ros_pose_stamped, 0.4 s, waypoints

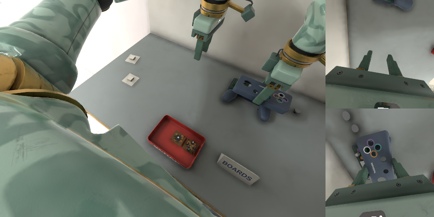R 547 0 69, 0 0 -100, -99 -11 0, 65. L 538 224 104, 1 1 -100, -99 -11 -1, 43. Base. Head 42 58. Camera 150 46 398, 39 36 -85, 67 -74 0
right_pose: {position: {x: 0.5466, y: 0.0000, z: 0.0689}, orientation: {x: 0.746, y: -0.666, z: 0.000, w: 0.002}}
right_gripper: {position: 0.0647}
left_pose: {position: {x: 0.5380, y: 0.2236, z: 0.1041}, orientation: {x: -0.746, y: 0.666, z: -0.001, w: 0.007}}
left_gripper: {position: 0.0430}
base: {forward: 0.0000, left: 0.0000, turn_left: 0.000}
head: {pan: 0.740, tilt: 1.017}

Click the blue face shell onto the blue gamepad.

right_pose: {position: {x: 0.5889, y: 0.0193, z: 0.0570}, orientation: {x: 0.746, y: -0.666, z: 0.000, w: 0.002}}
right_gripper: {position: 0.0547}
left_pose: {position: {x: 0.5383, y: 0.2240, z: 0.1037}, orientation: {x: -0.745, y: 0.667, z: -0.003, w: 0.005}}
head: {pan: 0.739, tilt: 1.017}
